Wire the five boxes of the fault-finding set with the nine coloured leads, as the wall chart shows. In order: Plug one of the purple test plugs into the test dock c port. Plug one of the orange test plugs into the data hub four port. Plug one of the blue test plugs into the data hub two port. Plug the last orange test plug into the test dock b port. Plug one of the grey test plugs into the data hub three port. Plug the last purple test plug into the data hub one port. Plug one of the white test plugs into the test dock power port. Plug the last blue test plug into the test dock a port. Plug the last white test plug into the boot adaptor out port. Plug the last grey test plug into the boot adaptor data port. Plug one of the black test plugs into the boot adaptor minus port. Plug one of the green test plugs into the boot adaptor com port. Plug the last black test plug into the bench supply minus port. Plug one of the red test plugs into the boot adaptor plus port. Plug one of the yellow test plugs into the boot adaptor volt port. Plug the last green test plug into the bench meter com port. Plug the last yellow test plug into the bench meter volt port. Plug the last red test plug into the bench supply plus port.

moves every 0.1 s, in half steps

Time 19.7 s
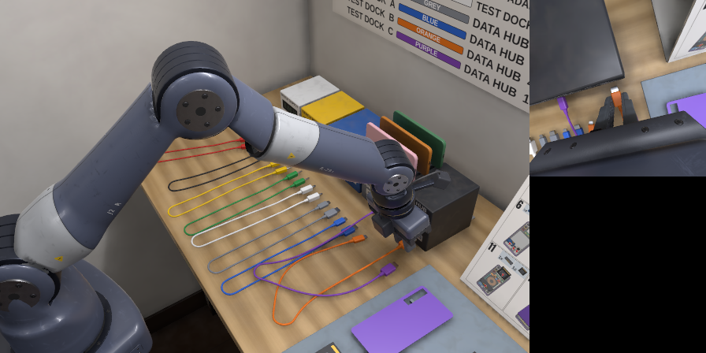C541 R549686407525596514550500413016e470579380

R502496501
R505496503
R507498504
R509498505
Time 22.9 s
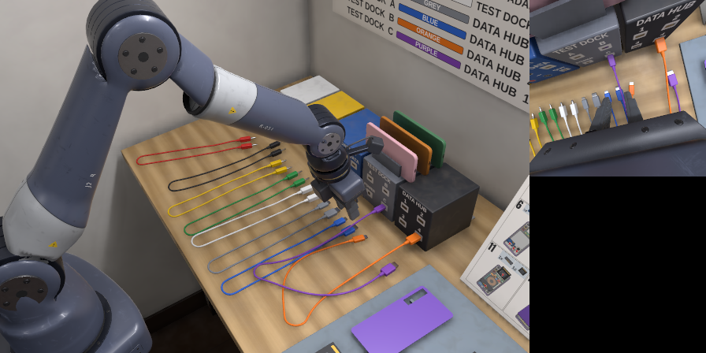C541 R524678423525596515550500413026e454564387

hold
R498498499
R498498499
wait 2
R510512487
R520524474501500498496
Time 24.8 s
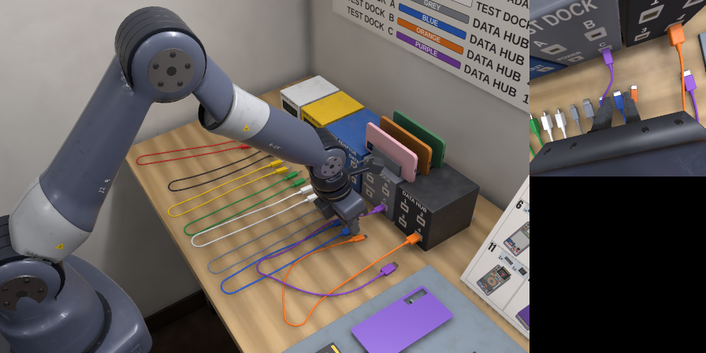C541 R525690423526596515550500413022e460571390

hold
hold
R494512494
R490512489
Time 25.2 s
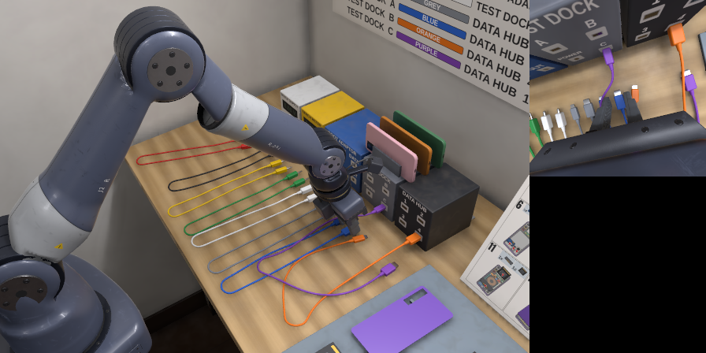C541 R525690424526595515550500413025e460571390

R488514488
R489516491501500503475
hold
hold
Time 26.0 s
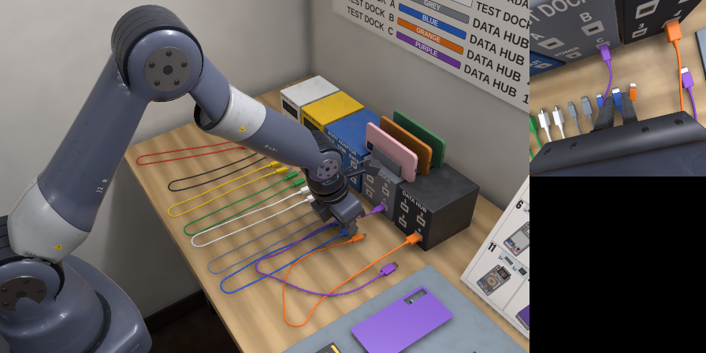C541 R524690422527595515550499413016e460570390

hold
hold
hold
R497508498
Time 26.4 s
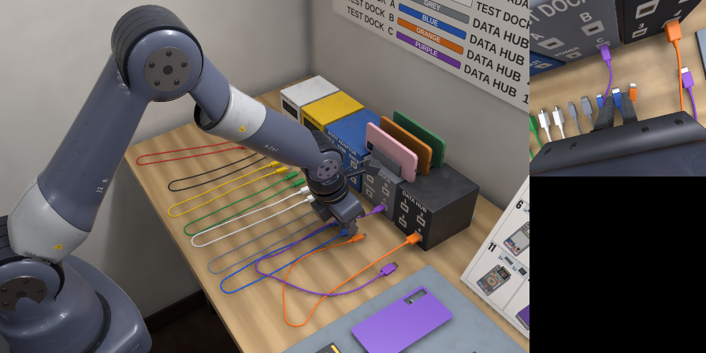C541 R524690422527595515550499413016e460570390

R497502498500500504510
R498500499501500503504
hold
R498502499
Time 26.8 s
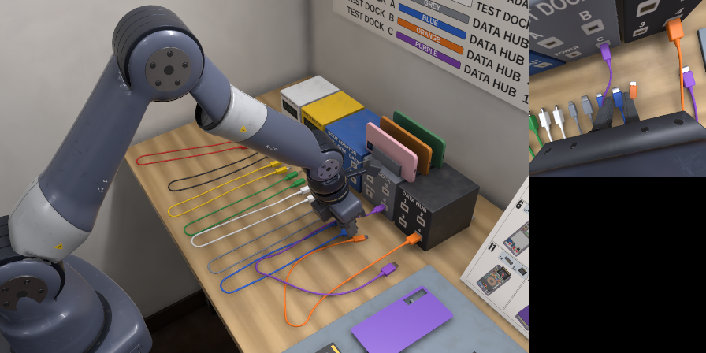C541 R524690422526596515550500413020e460570390

R497506498
R497510498
R497512498
R497514498
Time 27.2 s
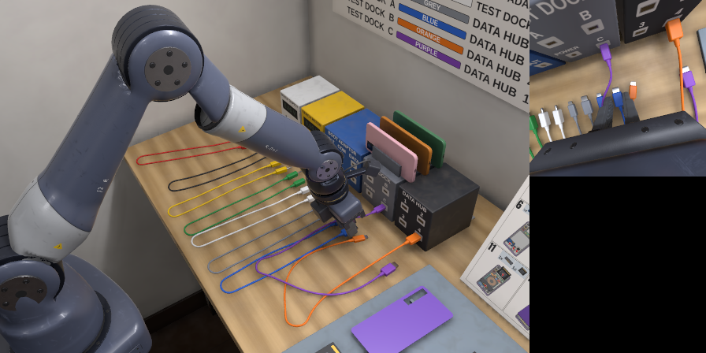C541 R524690422527595515550500413020e460570390

R497514498499500502480
hold
hold
hold
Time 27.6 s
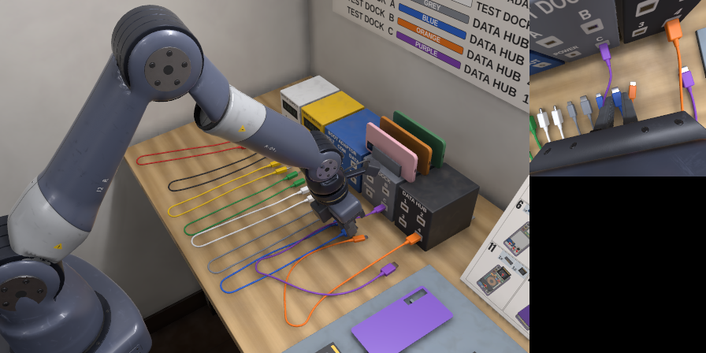C541 R524690422527595514550499413016e460570390

hold
hold
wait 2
R497504498
R498498499
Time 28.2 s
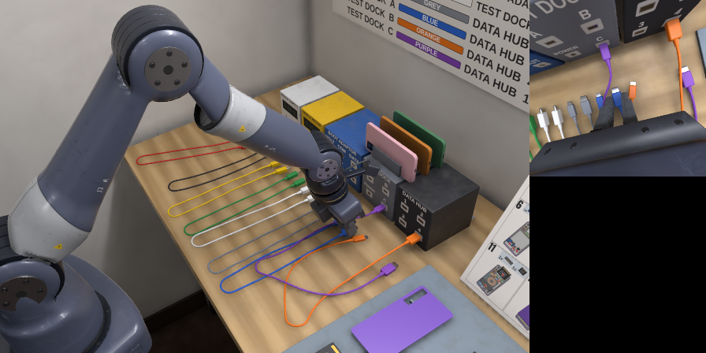C541 R524690422527595514550499413016e459570390

R504496505
R509496508
R510496511
R509498508
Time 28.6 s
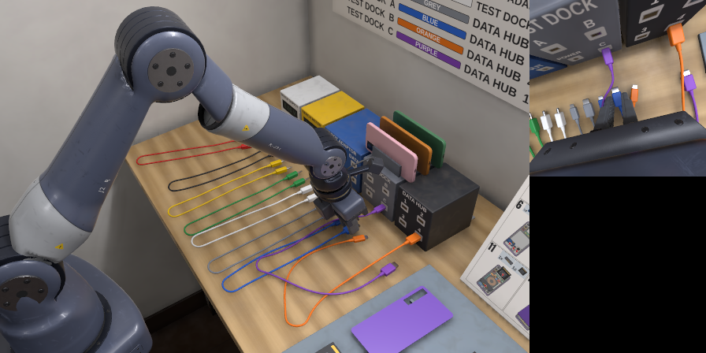C541 R525690423526596515550500413016e460571390

R506500506
R502502501500500500510
R498502499500500500504
hold
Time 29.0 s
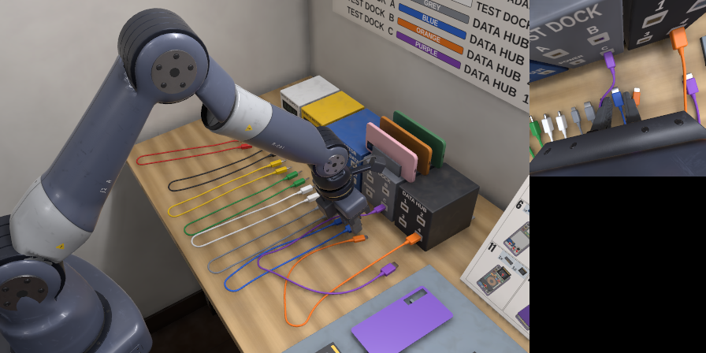C541 R526690424526596515550500413024e461572391

R498502499
R498506499
R497508498
R497506498
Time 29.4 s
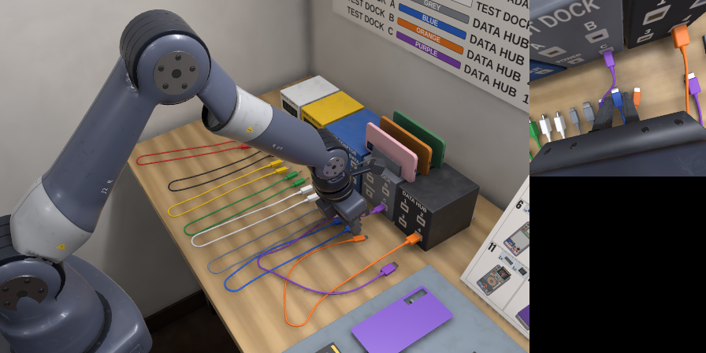C541 R526692424526596515550500413020e461572391

hold
hold
R498500499500500500480
hold
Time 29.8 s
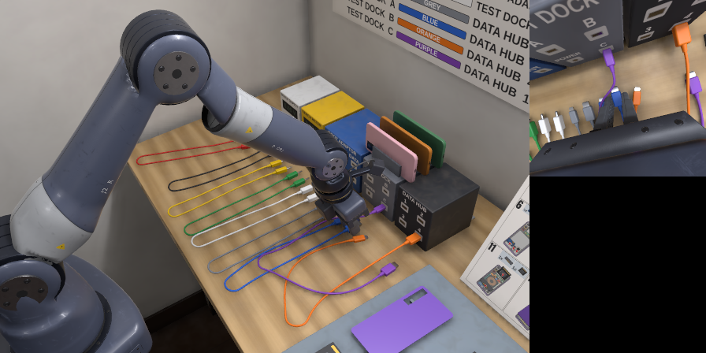C541 R526692424526596515550500413017e461572391

hold
hold
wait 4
R499484490
R499464481
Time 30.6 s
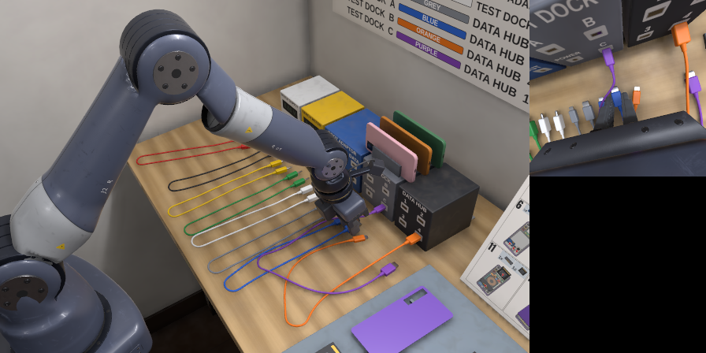C541 R526692424525596515550500413016e461571390

R504446470
R514436460
R538440455
R559450458
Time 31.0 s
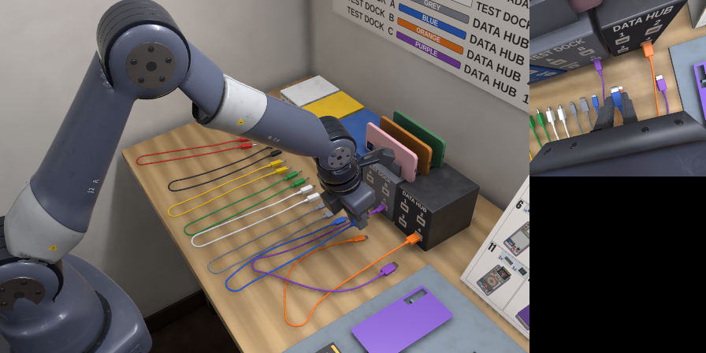C541 R530679416526596515550500413016e457566384

R573456462
R574464464501500498500
R566484469
R551506476
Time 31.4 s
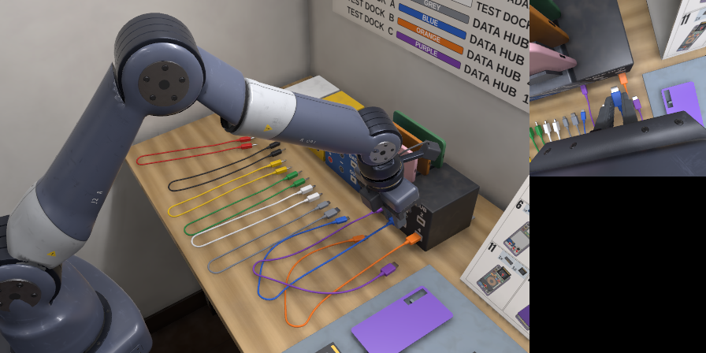C541 R546672408526595515550500413016e463569379

R529518487
R506522497
R498514499
hold
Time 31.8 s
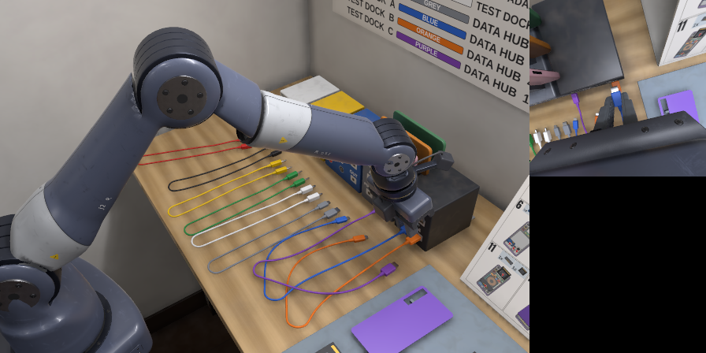C541 R549676407526595515550500413016e466573379

hold
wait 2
R499498502
R502498504
R506496506
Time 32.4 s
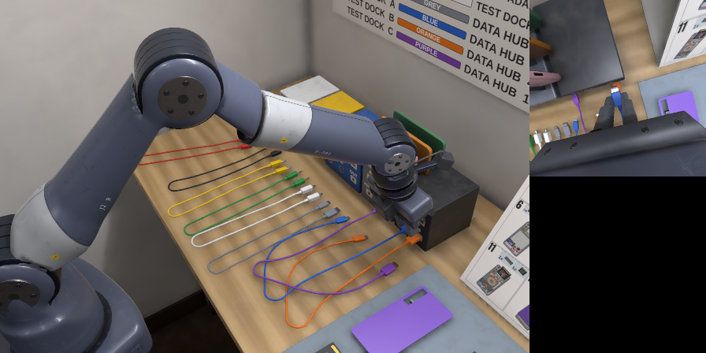C541 R550676407526595515550500413016e466573379

R507498504
R507498504
R507498504
R507498504
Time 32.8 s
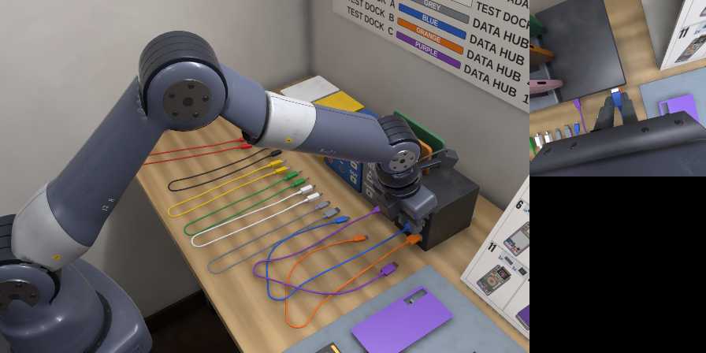C541 R551676408526595515550500413016e467575380

R510498506
R512498507
R514498508
R516498509
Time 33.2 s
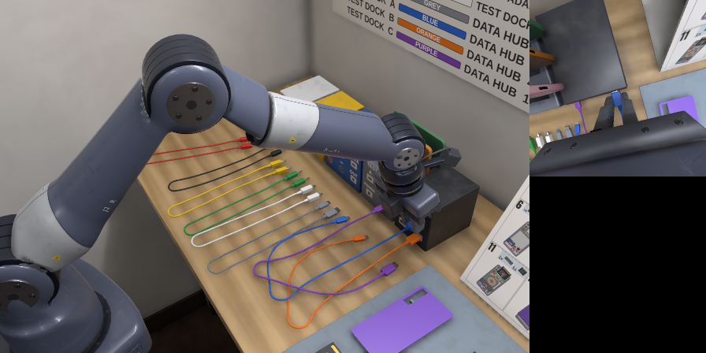C541 R552675409525596514550500413016e468576380

R519498511
R514498508
R514498508
hold
hold
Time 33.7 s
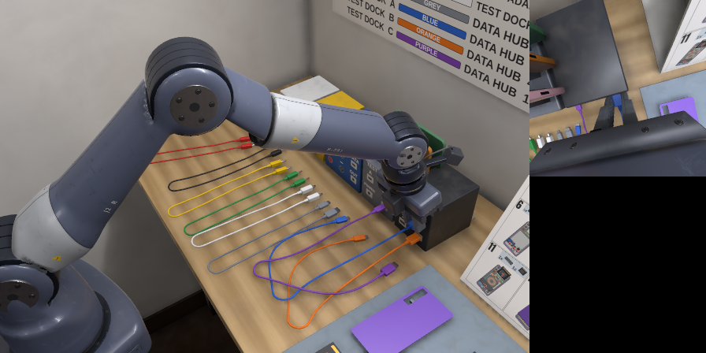C541 R553675409524596514550500413016e469577381

R508500502
R503500499502500497510
R501500498
R498502499501500498500
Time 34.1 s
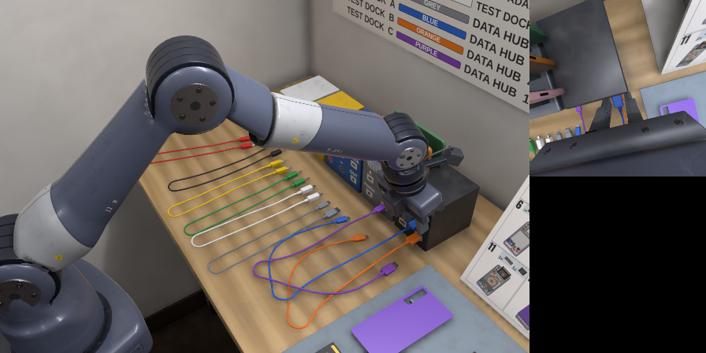C541 R554676409525596515550500413026e469577380

hold
R498494499
R498480499
R493466500500502500500
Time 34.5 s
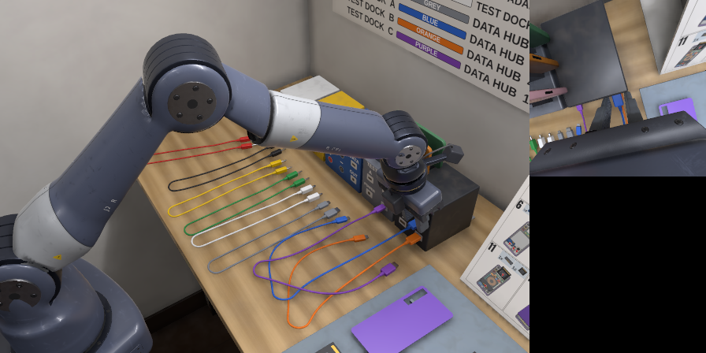C541 R554674409526596515550500413026e468576380

R474462505500508500500
R451466513500514500500
R432482518500518500500
R421498521500522500497
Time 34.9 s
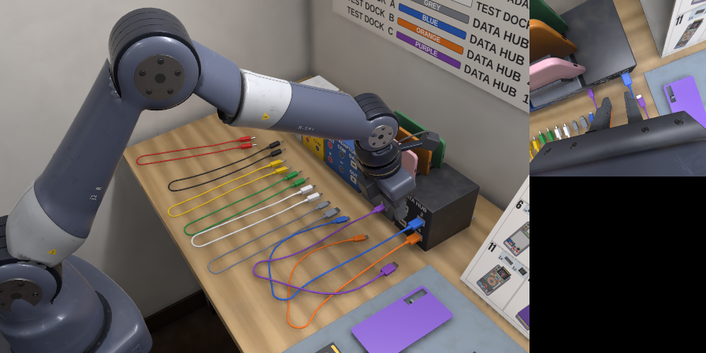C541 R542668412527595512540500408026e460568381

R428504520500520500500
R439504518499516502500
R454504512499512502500
R470502508500508500500
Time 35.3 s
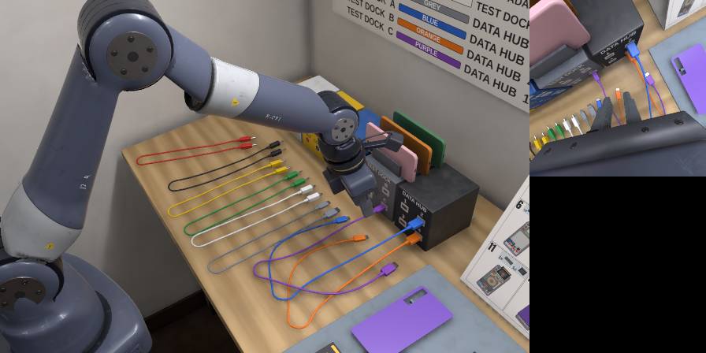C541 R530669416528596509529500404023e453562384

R485500503500504500500
hold
hold
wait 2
R497518501500506500500
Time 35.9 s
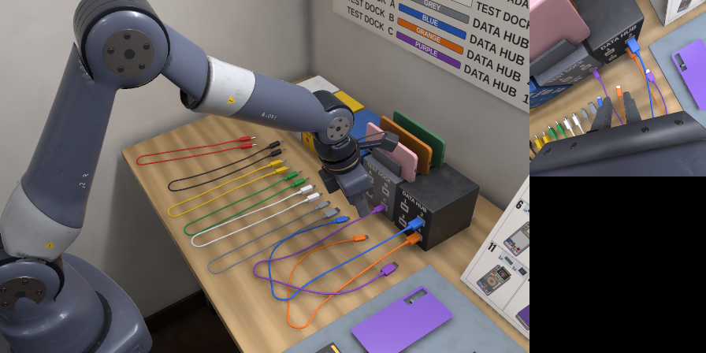C541 R529669416528596508528500404023e452561384

R497540501500512500500
R497558501500516500500
R499560502500516500500
R496558502500512500500
